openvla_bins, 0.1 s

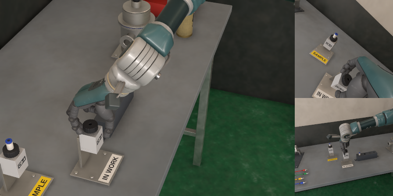R -118 70 1020, -1 78 63, -95 -20 24, 47, tips 15 17 124, 23 77 126, 7 81 126, -10 40 66, -21 39 59. Base. Camera 836, 1 -78 -63

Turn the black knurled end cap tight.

133 124 133 128 128 128 94 128 128 128 128 128 128 128 128 128 128 128 128 128 128 128 128 128 128
